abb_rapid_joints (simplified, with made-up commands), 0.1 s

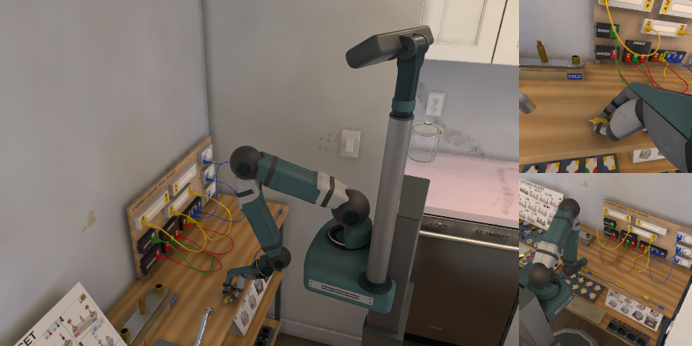R joints -17 61 142 -73 49, 412 142 865, 20 53 -82, 94 -35 0, 2, tips 16 33 124, 16 57 125, 6 44 69. Torso joints 752. Camera -151 1131 1940, 36 -81 -47, -91 -41 0
MoveAbsJ [-16.5,61.0,142.4,-72.8,49.1], v10, fine, tool0;
g_MoveTo 2.3;
Set_thumb [15.8,33.3,124.0];
Set_index [16.0,57.1,125.2];
Set_middle [6.2,44.0,69.3];
Set_torso [751.9];

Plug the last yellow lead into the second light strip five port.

MoveAbsJ [-16.3,56.7,143.2,-69.0,49.2], v200, fine, tool0;
g_MoveTo 0.0;
Set_thumb [15.8,40.9,121.7];
Set_index [17.1,50.2,122.9];
Set_middle [6.2,43.9,66.9];
